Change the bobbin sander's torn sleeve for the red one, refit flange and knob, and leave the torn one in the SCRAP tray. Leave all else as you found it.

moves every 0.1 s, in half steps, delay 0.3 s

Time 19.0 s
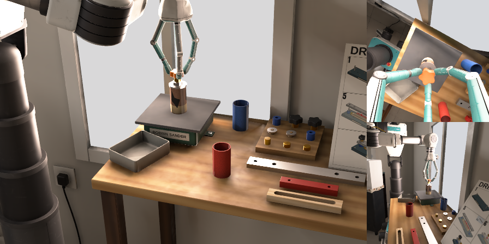C528 R486648601500600500598500481029t500479699i518511699m482511699e456578515

R497498499500358500500e506480499
R499498498498356501500
R500498500498356501500
R500498500498356501500
R500498500500356500500
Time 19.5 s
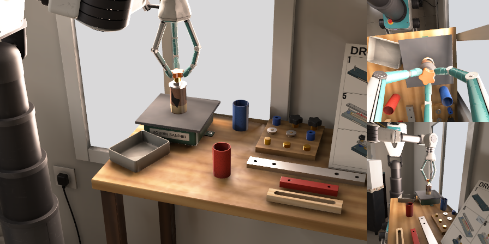C528 R486648601500600500569500572029t500479699i518511699m483511699e457573514

R500498500500356500500
R502498499500356500500
R502498499500358500500t500515495i481486493
R502498499500358500500
R502498499500358500500e506470504
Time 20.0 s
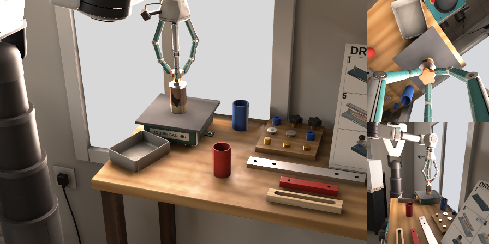C528 R485648601501600500475500597029t500479699i518511699m483511699e458568514

R501498502498356501500
R501498502498356501500
R501498502500356500500
R501498502500356500500
R501498502500356500500m518486493
